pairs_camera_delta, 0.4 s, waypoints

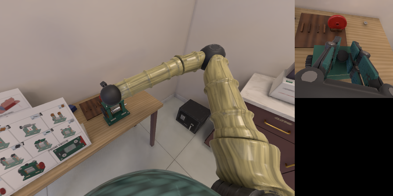R -228 -5 626, -34 3 94, 90 -26 34, 25. Camera 1359, 0 -76 -65

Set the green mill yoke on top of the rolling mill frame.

position x=+0 y=+3 z=+1 grip=-10
